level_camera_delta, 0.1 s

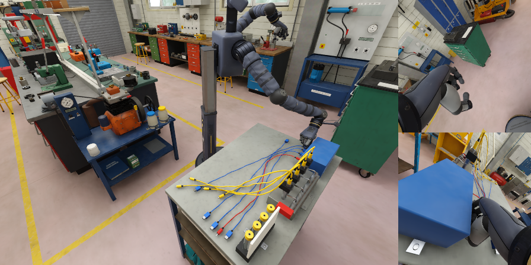R 643 776 860, -6 98 -21, -78 -18 -60, 0, tips 15 38 104, 17 66 109, 6 31 90, -11 42 56, -22 42 51. L 567 261 1445, 0 100 0, -98 0 -19, 13, tips 17 -27 106, 17 -67 107, 6 -43 74, -10 -40 66, -21 -39 60. Base. Camera 807, -3 59 81, 100 4 0

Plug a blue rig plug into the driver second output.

R504501497500499500500t506525480i509463469m500505501r500500501l500500500 L502501499500500500501t500500500i500500500m500500500r500500500l500500500
